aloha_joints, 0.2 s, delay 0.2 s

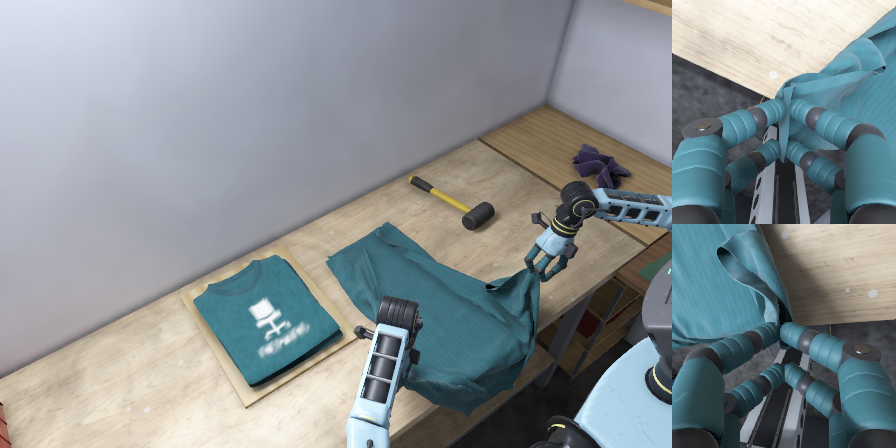R joints 94 67 -84 117 -75 87 -29, 420 -208 1046, 0 25 -97, -18 -95 -25, 0, tips 18 -9 129, 19 5 128, -19 5 128, -19 -5 128. L joints 97 67 -87 119 -82 97 -11, 410 257 1043, 0 -1 -100, 46 -89 1, 0, tips 18 10 129, 19 -5 127, -19 -8 128, -19 7 128. Torso joints 715. Base. Camera 1 625 2049, 61 -37 -71, -56 -83 -5
[1.698, 1.176, -1.512, 2.074, -1.437, 1.693, -0.190, 0.00, 0.018, 0.010, 0.129, 0.019, -0.005, 0.127, -0.019, -0.008, 0.128, -0.019, 0.007, 0.128, 1.638, 1.169, -1.465, 2.035, -1.309, 1.510, -0.515, 0.00, 0.018, -0.009, 0.129, 0.019, 0.005, 0.128, -0.019, 0.005, 0.128, -0.019, -0.005, 0.128, 0.715, 0.000, 0.000, 0.000]

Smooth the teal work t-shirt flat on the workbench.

[1.695, 1.188, -1.515, 2.077, -1.450, 1.697, -0.181, 0.00, 0.019, -0.009, 0.119, 0.019, 0.018, 0.112, -0.019, 0.017, 0.112, -0.019, -0.019, 0.112, 1.638, 1.169, -1.465, 2.036, -1.310, 1.511, -0.514, 0.00, 0.019, 0.010, 0.118, 0.019, -0.020, 0.111, -0.019, -0.021, 0.110, -0.019, 0.021, 0.110, 0.715, 0.000, 0.000, 0.000]
